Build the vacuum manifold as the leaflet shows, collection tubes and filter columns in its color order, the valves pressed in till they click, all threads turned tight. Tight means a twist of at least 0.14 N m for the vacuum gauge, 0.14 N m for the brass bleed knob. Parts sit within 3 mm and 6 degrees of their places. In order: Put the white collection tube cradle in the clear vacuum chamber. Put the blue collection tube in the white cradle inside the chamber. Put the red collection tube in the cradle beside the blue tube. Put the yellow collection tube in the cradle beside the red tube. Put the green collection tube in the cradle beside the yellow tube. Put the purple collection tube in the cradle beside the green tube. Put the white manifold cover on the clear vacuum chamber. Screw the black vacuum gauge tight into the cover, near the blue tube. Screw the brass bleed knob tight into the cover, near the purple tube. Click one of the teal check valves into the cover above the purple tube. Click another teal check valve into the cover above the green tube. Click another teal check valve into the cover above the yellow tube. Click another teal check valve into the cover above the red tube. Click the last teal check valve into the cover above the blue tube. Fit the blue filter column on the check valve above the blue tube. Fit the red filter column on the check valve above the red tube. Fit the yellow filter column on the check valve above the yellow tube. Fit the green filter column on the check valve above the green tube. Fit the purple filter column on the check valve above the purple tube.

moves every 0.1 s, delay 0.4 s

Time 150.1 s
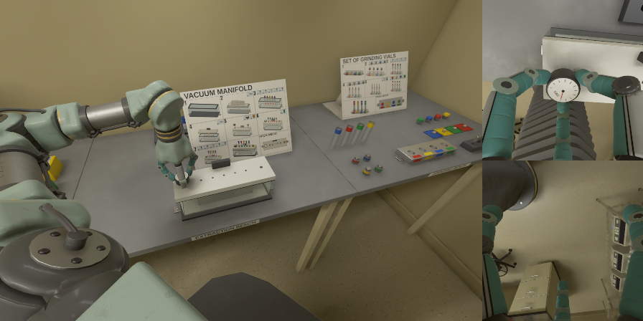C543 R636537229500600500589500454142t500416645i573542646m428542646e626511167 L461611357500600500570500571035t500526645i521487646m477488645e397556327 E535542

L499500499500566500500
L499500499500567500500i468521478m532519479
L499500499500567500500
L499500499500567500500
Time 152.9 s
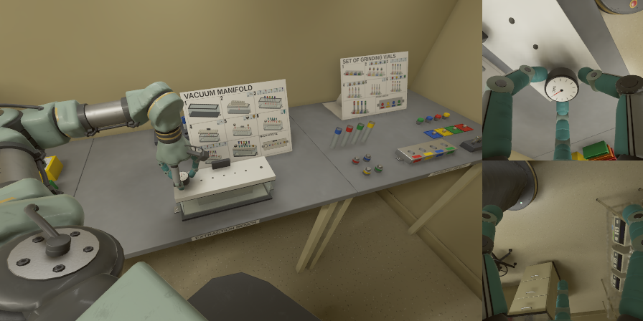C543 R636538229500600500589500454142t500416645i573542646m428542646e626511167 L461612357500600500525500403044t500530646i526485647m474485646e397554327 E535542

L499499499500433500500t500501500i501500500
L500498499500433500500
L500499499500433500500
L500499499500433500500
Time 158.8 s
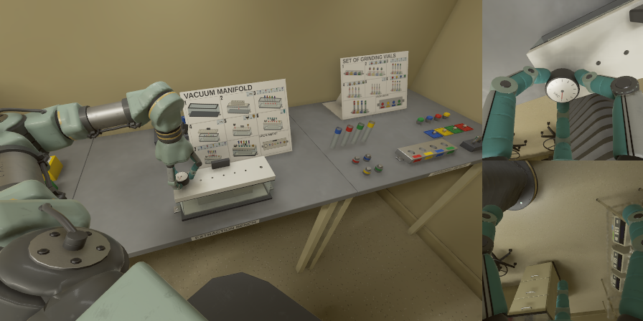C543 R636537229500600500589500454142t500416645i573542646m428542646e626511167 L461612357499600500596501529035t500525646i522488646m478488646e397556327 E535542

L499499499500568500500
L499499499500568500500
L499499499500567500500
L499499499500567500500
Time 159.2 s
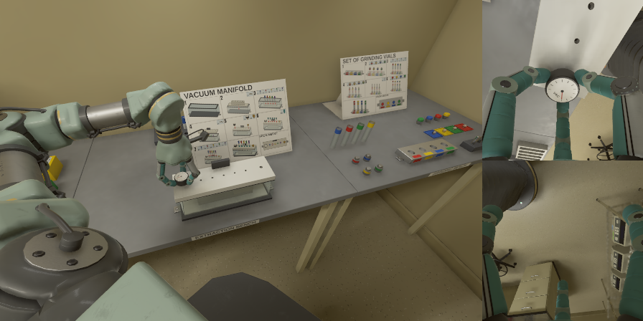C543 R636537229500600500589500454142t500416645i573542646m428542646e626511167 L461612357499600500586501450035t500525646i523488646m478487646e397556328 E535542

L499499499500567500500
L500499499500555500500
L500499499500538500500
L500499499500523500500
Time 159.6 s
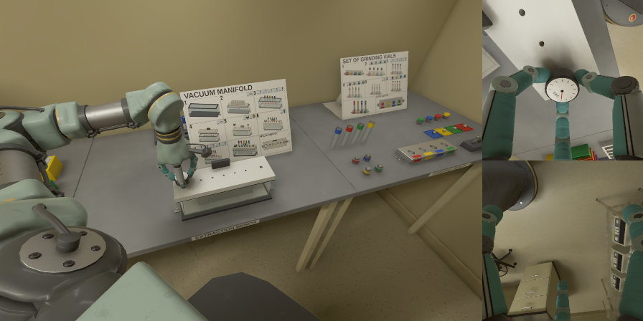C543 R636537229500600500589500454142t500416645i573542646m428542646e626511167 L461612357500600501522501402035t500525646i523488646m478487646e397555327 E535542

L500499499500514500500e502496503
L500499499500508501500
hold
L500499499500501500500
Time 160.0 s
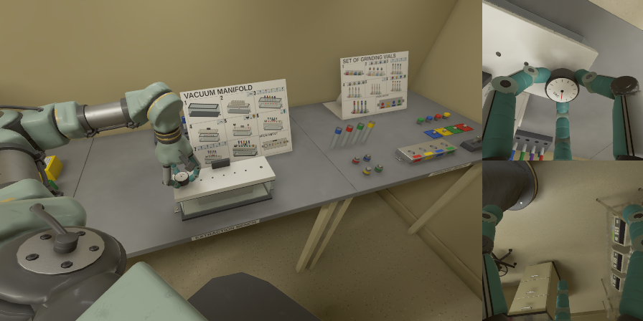C543 R636537229500600500589500454142t500416645i573542646m428542646e626511167 L461612357500600501461501408035t500525646i523488646m478487646e397555327 E535542

hold
hold
Lt500476488i469518480m530516480
L499498499t500489495i485509493m515508493
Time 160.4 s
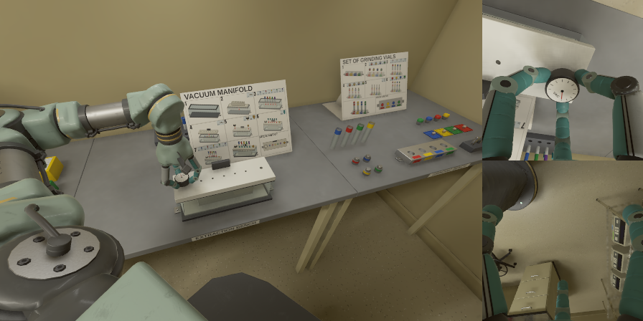C543 R636538229501600500589500454142t500416645i573542646m428542646e627512167 L461613357500600500452500412035t500525646i523488646m478487646e397554327 E535542

Lt500501500i500500501m500500501
L500498499500497500500t500502500i501499500m499499500
L500498499500488500500t500503500i502499500m498499500
L500499499500476500500t500503499i503498499m497498499
L499499499500458500500t500504500i504497500m496498500
L499499499500444500500t500504500
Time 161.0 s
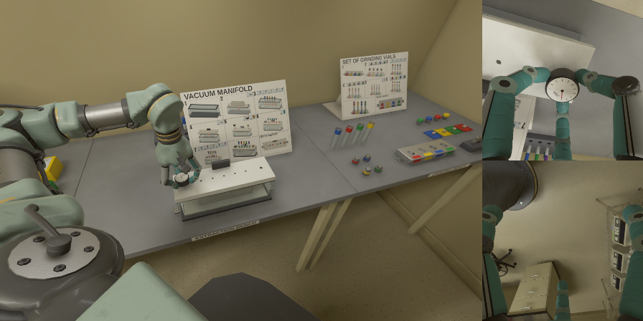C543 R636538229500600500589500454142t500416645i573542646m428542646e627512167 L461612357500600500452500412038t500527646i524487647m477487646e397554327 E535542

L499499499500436500500t500503501i502498500e501500502
L500499499500433500500
L500499499500433500500
L499499499500432500500
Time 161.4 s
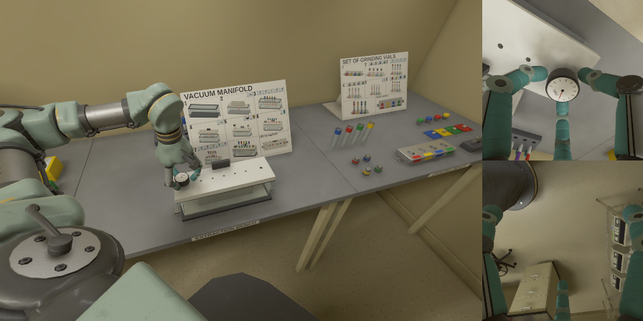C543 R636538229500600500589500454142t500416645i573542646m428542646e627512167 L461612357500600500485500401046t500531646i527485646m474485646e397554327 E535542

L499499499500432500500
L499499499500432500500
L500498499500433500500
L500499499500433500500
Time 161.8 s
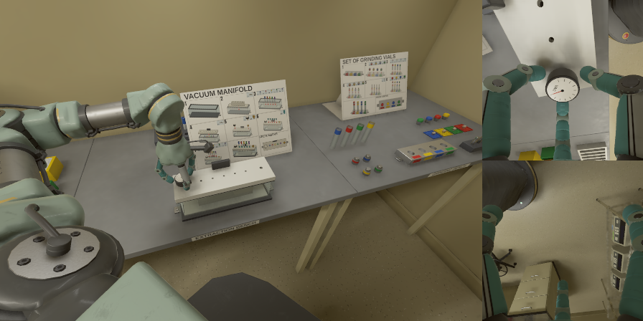C543 R636538229501600500589500454142t500416645i573542646m428542646e627512167 L461612357500600500561500421049t500533646i529484646m472484646e397554327 E535542

L500499499500432500500
L499499499500432500500
L499499499500432500500
L499498499500433500500
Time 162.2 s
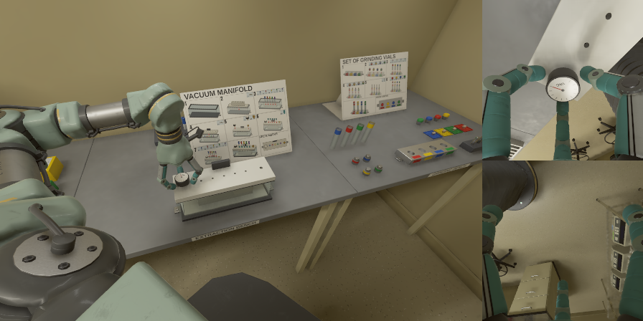C543 R636538229500600500589500454142t500416645i573542646m428542646e627512167 L461612357500600500600500492049t500533646i529484646m472484646e397555327 E535542

L500499499500433500500
L500499499500432500500e501499502
L500499498500432500500
L499498499500432500500
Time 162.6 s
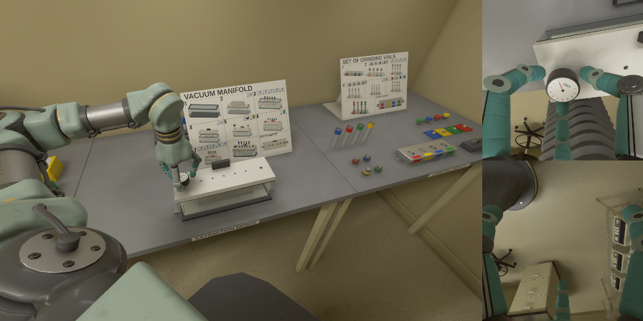C543 R636538229500600500589500454142t500416645i573542646m428542646e627512167 L461612357500600499573501568049t500533646i529484646m472484646e397555327 E535542

L499499499500433500500
L499499499500432500500
L499499499500432500500
L500499499500432500500
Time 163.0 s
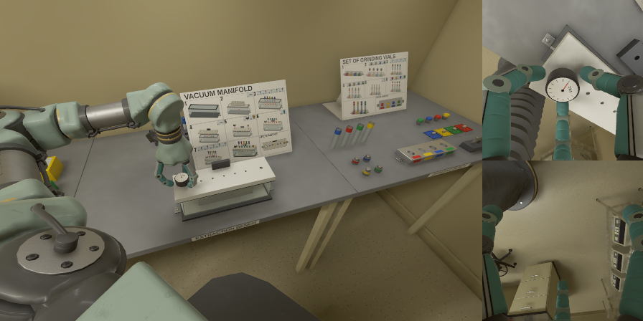C543 R636538229500600500589500454142t500416645i573542646m428542646e627512167 L461612357500600499499501600049t500533646i529484646m472484646e397555327 E535542

L500499499500433500500
L500499499500433500500
L499499499500432500500
L499499499500432500500
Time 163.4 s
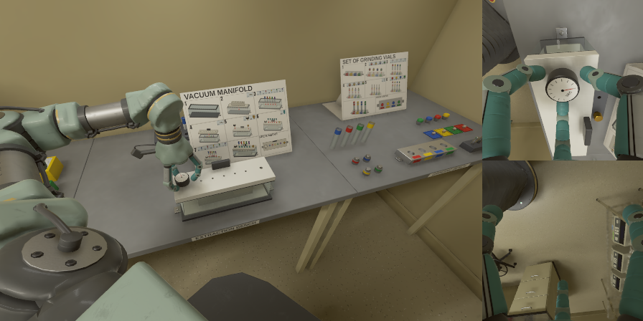C543 R636538229500600500589500454142t500416645i573542646m428542646e627512167 L461612357501600500425501566049t500533646i529484646m472484646e397555327 E535542

L499499499500432500500
L500499499500436500500t500496500i497501500m503502500
L500499499500452500500i496502500m504502500
L500498499500470500500t500496500i496502500e503513501
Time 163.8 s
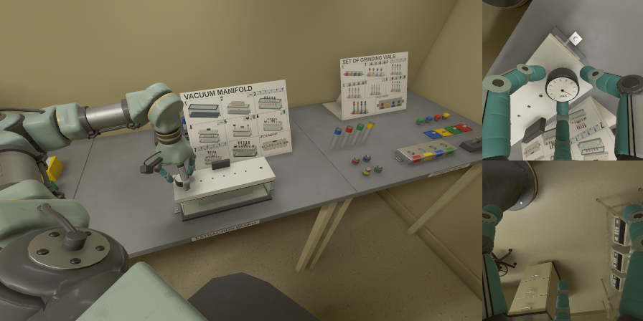C543 R636538229500600500589500454142t500416645i573542646m428542646e627512167 L461612357500600500401500490049t500533646i529484646m472484646e397556327 E535542

L500498499500484500500t500496500i496502500m504502500e504522501
L499499498500488500500t500496500i496502500m504502500e505529500
L499500498500491500500t500501500i496502500m501501500
L499500498t500501500i499501500m499500500
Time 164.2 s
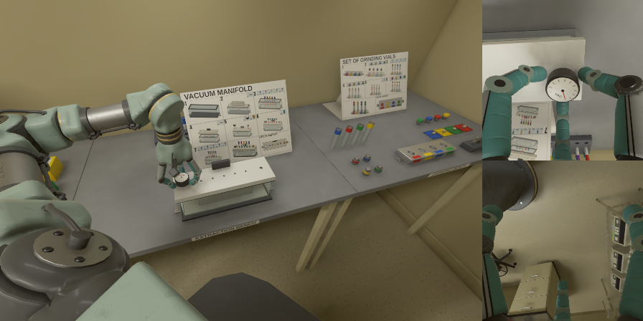C543 R636538229500600500589500454142t500416645i573542646m428542646e627512167 L461612357500600500431500428043t500530646i526485646m475485646e397557327 E535542

L499500499t500488496i486508494m514509494
Lt500478491i475514486m526516486
Lt500472486i467518478m533520478
Lt500479491i475514486m525516486
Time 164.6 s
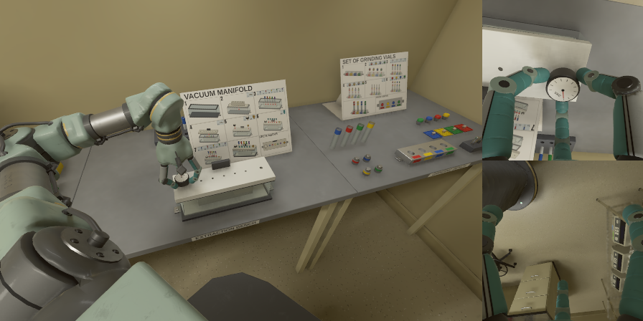C543 R636538229500600500589500454142t500416645i573542646m428542646e627512167 L461612357500600500442500418039t500529647i523487647m477485647e398564327 E535542

Lt500481492i476513487
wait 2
L499499499500511500500
L499499499500524500500
L498499499500543500500
L498499499500556499500
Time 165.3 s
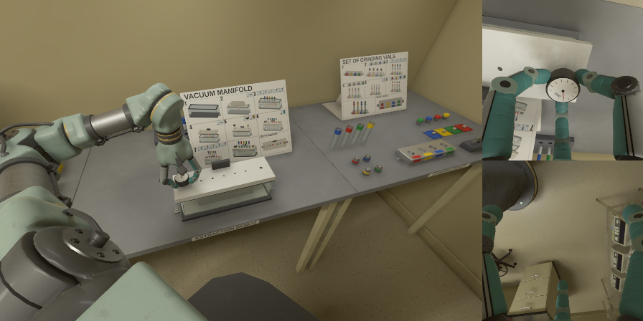C543 R636538229500600500589500454142t500416645i573542646m428542646e627512167 L461612357500600500443500418035t500526646i522488646m478486646e398565327 E535542

L499499499500565499500
L499499499500568500500t500478490i473515484m527517484
L499500499500568500500t500475488i470517481m530519480
L499500499500568500500t500473486i468518478m533520477
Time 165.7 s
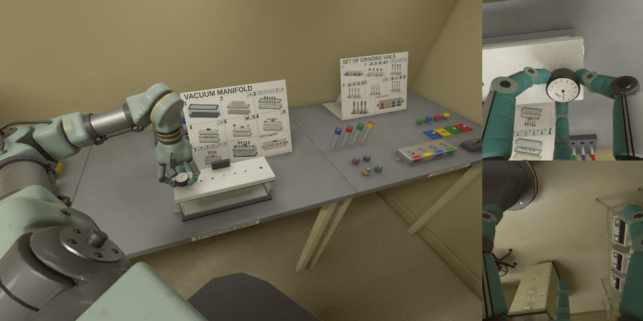C543 R636538229500600500589500454142t500416645i573542646m428542646e627512167 L461612357500600500419500442035t500526646i522488646m478486646e398563327 E535542

L499499499500568500500
L499499499500569500500
L500499499500569500500
L500499499500569500500
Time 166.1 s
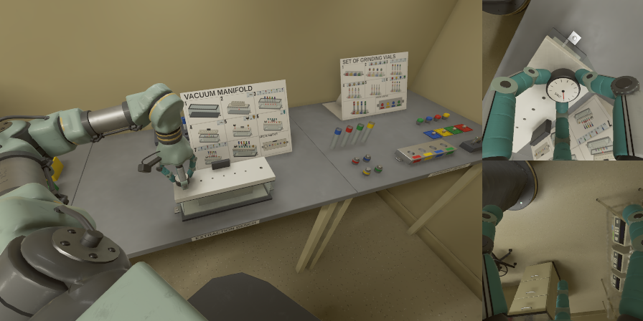C543 R636538229500600500589500454142t500416645i573542646m428542646e627512167 L461613357500600500402500520035t500526646i521488646m478486646e397560327 E535542

L500499499500568500500
L500499499500568500500
L500499499500568500500
L500499499500569500500
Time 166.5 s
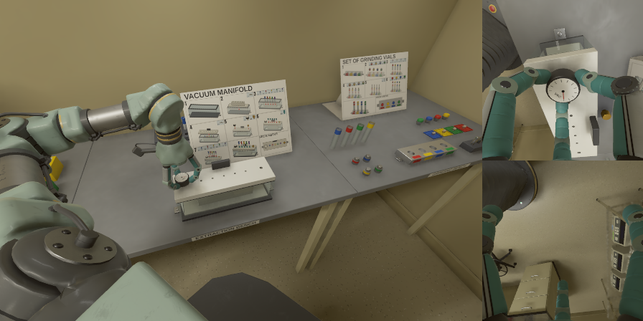C543 R636538229500600500589500454142t500416645i573542646m428542646e627512167 L461613357500600500450500586035t500525646i521488646m478486646e397558327 E535542

L500499499500569500500
L500499498500569500500
L500499498500568500500
L499499498500568500500
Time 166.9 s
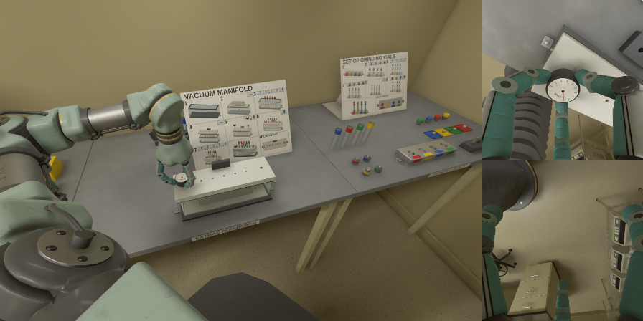C543 R636538229501600500589500454142t500416645i573542646m428542646e627512167 L461613357500600500530500595035t500525646i521488646m478486646e397558327 E535542

L499499498500569500500
L499499498500569500500
L499499498500569500500
L499499498500568500500
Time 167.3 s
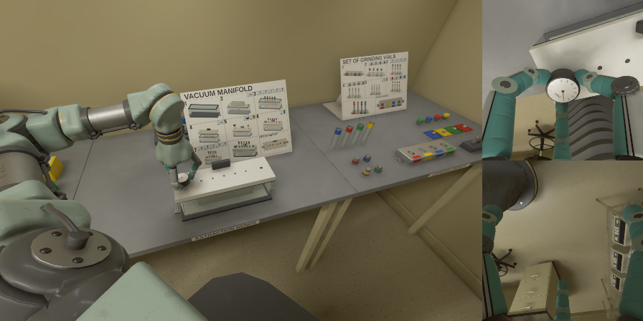C543 R636538229501600500589500454142t500416645i573542646m428542646e627512167 L461613357500600500591500541035t500525646i521488646m478486646e397557327 E535542

L499499498500568500500
L499499498500568500500
L499499498500569500500
L499499499500569500500
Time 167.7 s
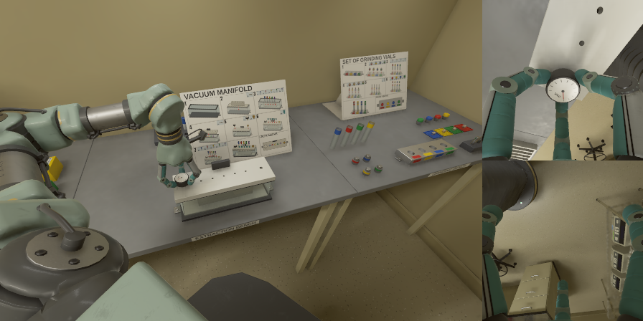C543 R636538229500600500589500454142t500416645i573542646m428542646e627512167 L461613357500600500591500459035t500525646i521488646m478486646e397556327 E535542

L499499499500569500500
L499499499500565500500
L499499499500550500500
L499499499500532500500
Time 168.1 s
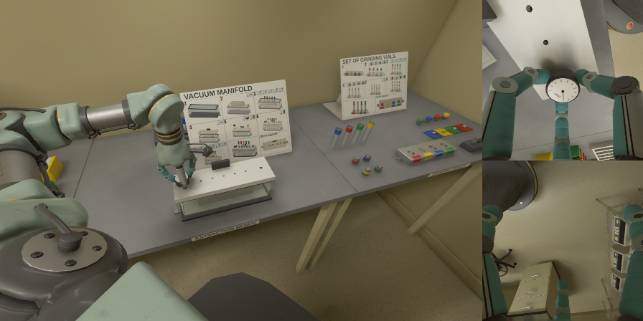C543 R636538229500600500589500454142t500416645i573542646m428542646e626512167 L461613357500600500530500405035t500525646i521488646m478486646e397555327 E535542

L499499499500516500500t500476488i470517481m531519480e500495502
Lt500481492i477513487m524515486
hold
hold
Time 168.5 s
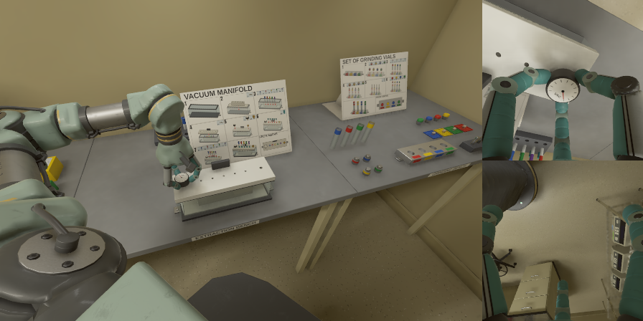C543 R636538229500600500589500454142t500416645i573542646m428542646e627512167 L461613357500600500460500408035t500525646i521488646m478486646e397555327 E535542

Lt500480491i475514486m526516485
Lt500477489i472516483m529518482
Lt500474487i469517480m532520479
Lt500478490i474515485m527517484
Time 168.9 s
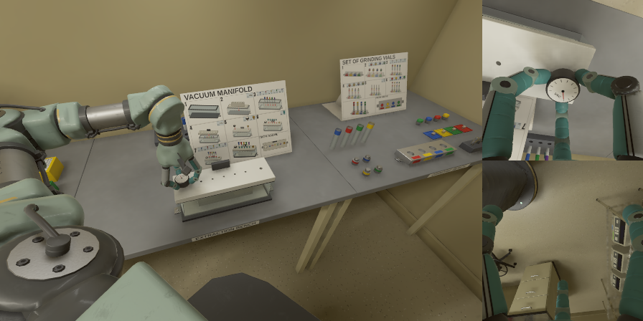C543 R636539229501600500589500454142t500416645i573542646m428542646e627512167 L461614357500600500451500413035t500526646i522487646m478486646e397554327 E535542

L499499499500498500500t500481491i477513487m524515486
L498500500500494500500t500481492
hold
Lt500480491i474513486m526517485
Lt500477489i471515483m528518482
L499500499500499500500t500474487i468517480m531520479
Lt500473486i467517478m532521477
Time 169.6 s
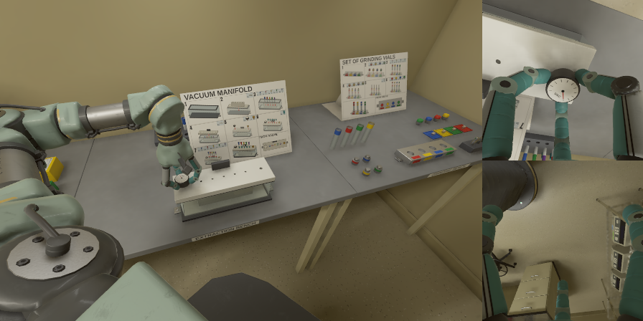C543 R636539229500600500589500454142t500416645i573542646m428542646e627512167 L461614357500600500455500411035t500526646i522488646m479486646e397554327 E535542

hold
Lt500477489i471515483m529518482
L499499500t500490496i487507494m513508494
Lt500501500i500500501m500500501
Lt500502500i501499500m498499500
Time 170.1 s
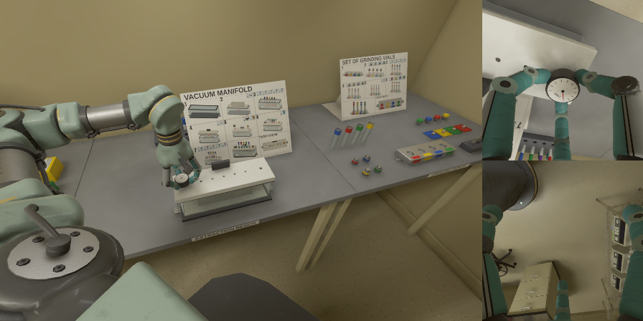C543 R636539229500600500589500454142t500416645i573542646m428542646e627512167 L461614357500600500457500410035t500525646i522488646m479486646e397554327 E535542

L499499499501498500500t500503500i502499500m498499500
L499499499500490500500t500503500i503498500m497498500
L499499499500479500500t500503500i503498500
L499499499500466500500t500502500m498499500
L499499499500457500500i502499500m498499500
L500499499500451500500t500501500i501499500m498500500
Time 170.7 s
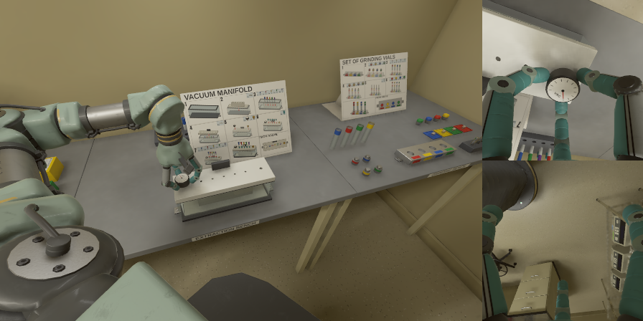C543 R636539229500600500589500454142t500416645i573542645m428542646e627512167 L461613357500600500460500408041t500529646i525486646m476484646e397554327 E535542

L500498499500449500500t500499500i498501500m501503500
L500499499501456500500t500497500i496502500m503504500
L499499499501465500500
L499499499500479500500t500497500i496502500m504502500
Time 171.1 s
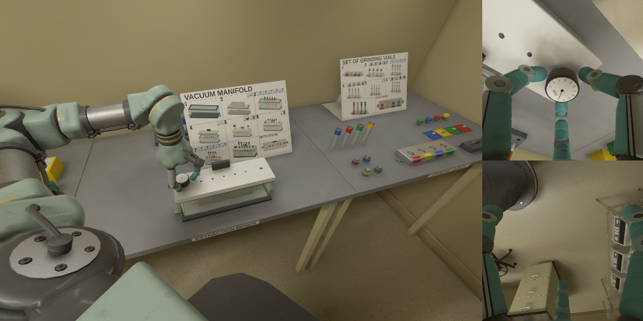C543 R636539229500600500589500454142t500416645i573542646m428542646e627512167 L461614357500600500499500400046t500531646i527485646m474483646e397554327 E535542

L499499499t500497500i496502500m504502500
Lt500501500i500499500m504502500
Lt500498500i496502499m503503499
Lt500487495i482510491m517510491
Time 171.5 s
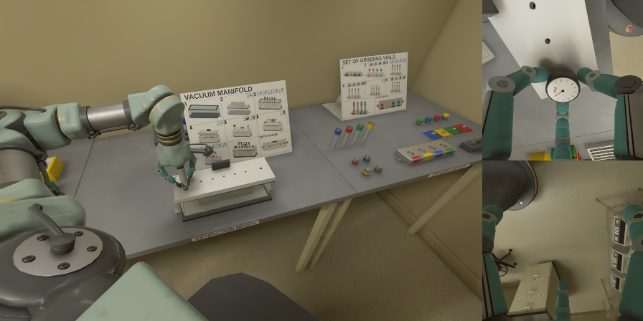C543 R636539229500600500589500454142t500416645i573542646m428542646e627512167 L461614357499600500548501412040t500529646i524486646m476486646e397555327 E535542

Lt500477490i471517483m527516483
Lt500480491i474515485m525515485
L500499499t500481492i476514487m523514487
Li475514486
Lt500480491m524514486
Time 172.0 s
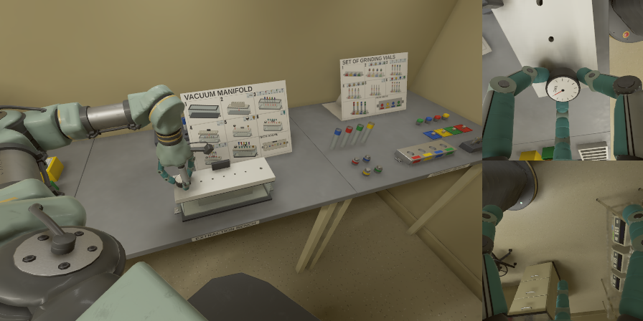C543 R636539229501600500589500454142t500416645i573542646m428542646e627512167 L461614357499600500552500415036t500527646i523487646m479487646e397555327 E535542

Li474515485m525515486
hold
L501499499
hold
Lt500478490i472517483m527516483
Lt500476488i469519480m530518480
Lt500474487i467520478m532519478
hold
L500498499500502500500i468520478
L500498499500508500500
L500498499500515500500
L500498498501519500500
L500498498501520499500
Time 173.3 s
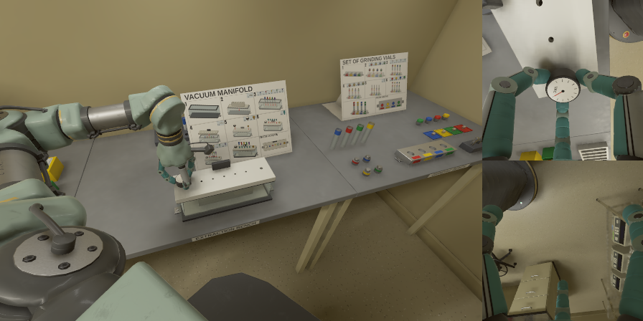C543 R636539229501600500589500454142t500416645i573542646m428542646e627512167 L461614357499600500552500415035t500526645i522487646m479488646e398555328 E535542

L500498498500520500500
L500498498500521500500
L500498498500521500500
L500498498500520500500
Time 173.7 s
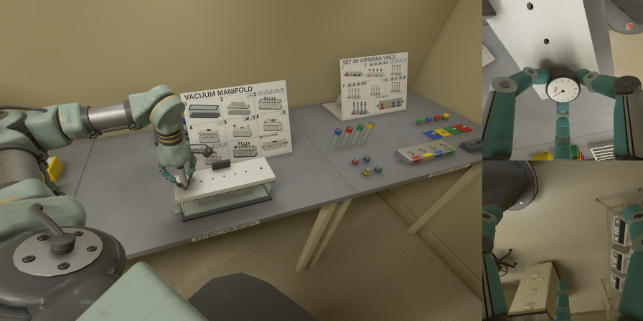C543 R636539229501600500589500454142t500416645i573542646m428542646e627512167 L461614357499600500539500408035t500526645i522487646m479488646e397555328 E535542

L500498498500520500500
L500498498500520500500
L499498498500521500500i470522478m533517478
L499498498500519500500
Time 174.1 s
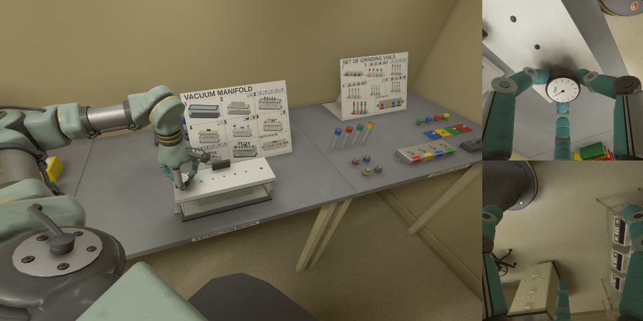C543 R636539229501600500589500454142t500416645i573542646m428542646e627512167 L461614357500600501515501401035t500526645i521487646m479488646e397555327 E535542

L499498498500515500500
L500498498500510500500i471523478m534515478
L500498498500508500500
L500499499500497500500
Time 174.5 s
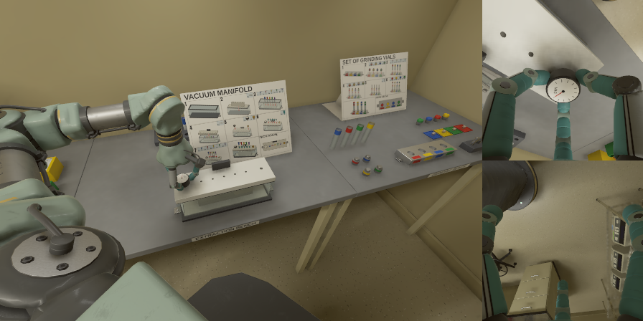C543 R636539229501600500589500454142t500416645i573542646m428542646e627512167 L461614357500600500490500400034t500526645i520486646m478489646e397555327 E535542

hold
hold
hold
hold
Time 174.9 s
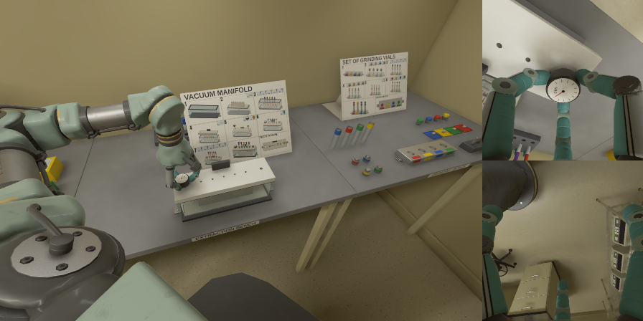C543 R636539229501600500589500454142t500416645i573542646m428542646e627512167 L461614357500600500476500403034t500526645i521486646m478489646e397555327 E535542

Lt500486494i484513491m518509491
Lt500499500i499500500m501500500
Lt500501500i501499500m499499500
Lt500503500i502499500m498499500
L500499499t500503500i503499500m498499500
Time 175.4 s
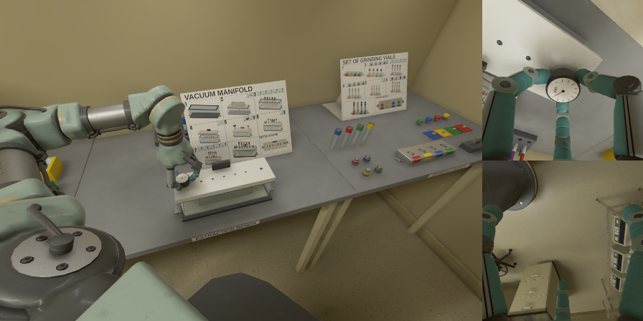C543 R636539229501600500589500454142t500416645i573542646m428542646e627512167 L461614357500600500481500402035t500527645i522487646m479488646e397555327 E535542

Lt500503500
Lt500501500m499499500
Lt500499500
hold
Lt500501500i502499500m497498500
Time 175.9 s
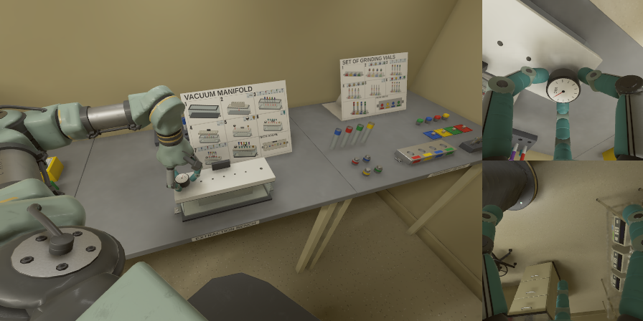C543 R636539229500600500589500454142t500416645i573542646m428542646e627512167 L461614357500600500480500402042t500530646i525486646m475486646e397555328 E535542

hold
Li502499500
Lt500502501
hold
L499491499500498500500i501500500
L499478499500494500500
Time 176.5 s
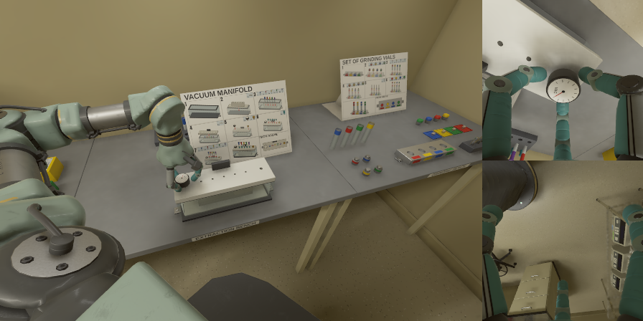C543 R636539229500600500589500454142t500416645i573542646m428542646e627512167 L461614357500600500480500402048t500532646i528484646m472484646e397555327 E535542

L502464501500484500500t500495500i496502500m503502500
L507455505500470500500i496502500
L513461510500457500500t500495500m503502500
L518477516500448500500t500497499i497502499m503501499
L522494519500443500500t500489496i487508495m513507495
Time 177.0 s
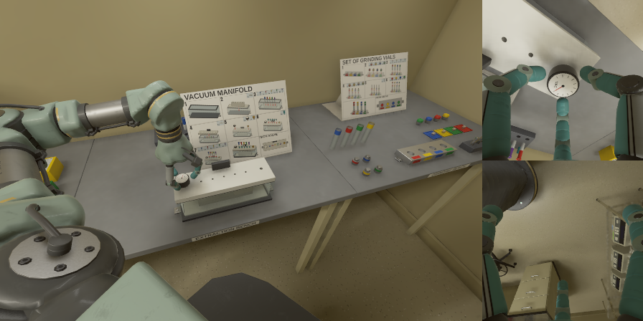C543 R636539229500600500589500454142t500416645i573542646m428542646e627512167 L461608357500600500488500401048t500532647i528484646m472484646e397554328 E535542

L524504521500441500500t500497499i497502499m503502499
L524507521500441500500t500491497i489506496m510506496
L524508520500441500500t500506502i506496503m495497503e530512519
L524508520501441500500t500505502m495497503e528507517
